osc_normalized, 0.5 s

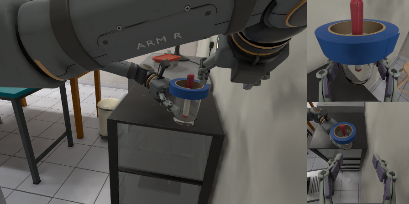R 616 -43 225, 13 77 -62, 99 -17 0, 70. L 581 127 82, 62 -76 -18, -78 -63 0, 74. Camera 479 -399 329, 0 91 -41, 100 2 6

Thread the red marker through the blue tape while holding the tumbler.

[0.000, 0.000, 0.000, 0.000, 0.000, 0.000, -0.33, -0.256, 0.416, 0.013, -0.004, -0.003, -0.017, -0.25]
